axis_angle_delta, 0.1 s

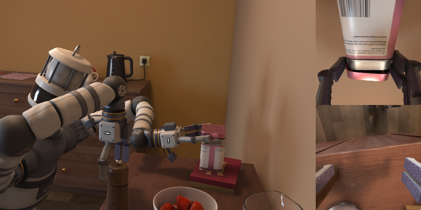R 388 -121 925, 0 0 -100, 0 100 0, 120. L 618 102 988, 98 5 20, -5 100 -2, 81. Camera 715 -881 1317, -25 94 -24, 96 27 4

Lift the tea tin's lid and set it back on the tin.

right position: 0.0 0.0 0.0
left position: 0.1 0.1 -0.4; gripper: 7.7
